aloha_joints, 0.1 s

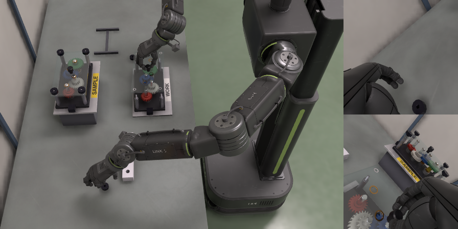R joints 107 23 -107 115 62 -70 90, 488 7 146, 0 0 -100, 98 17 0, 13, tips 12 26 104, 19 51 105, 5 52 105, -9 35 47, -18 35 43. L joints 99 54 -122 71 81 -36 37, 644 418 60, 0 0 -100, -98 -17 0, 66, tips 13 0 104, 20 -78 105, 6 -79 105, -9 -34 55, -18 -33 50. Torso joints 710. Base. Camera 457 1000 1173, -3 -60 -80, -100 5 0
[1.737, 0.944, -2.136, 1.237, 1.412, -0.631, 0.651, 0.82, 0.013, 0.000, 0.104, 0.020, -0.078, 0.105, 0.006, -0.079, 0.105, -0.009, -0.034, 0.055, -0.018, -0.033, 0.050, 1.871, 0.400, -1.872, 2.002, 1.077, -1.223, 1.574, 0.16, 0.012, 0.026, 0.104, 0.019, 0.051, 0.105, 0.005, 0.052, 0.105, -0.009, 0.035, 0.047, -0.018, 0.035, 0.043, 0.710, 0.000, 0.000, 0.000]

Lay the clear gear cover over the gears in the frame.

[1.712, 0.936, -2.137, 1.223, 1.407, -0.610, 0.658, 0.76, 0.013, -0.004, 0.104, 0.020, -0.074, 0.105, 0.006, -0.076, 0.105, -0.009, -0.034, 0.055, -0.018, -0.033, 0.050, 1.861, 0.402, -1.877, 2.000, 1.066, -1.203, 1.553, 0.00, 0.013, 0.040, 0.100, 0.019, 0.044, 0.103, 0.005, 0.044, 0.102, -0.009, 0.035, 0.047, -0.018, 0.035, 0.043, 0.710, 0.000, 0.000, 0.000]
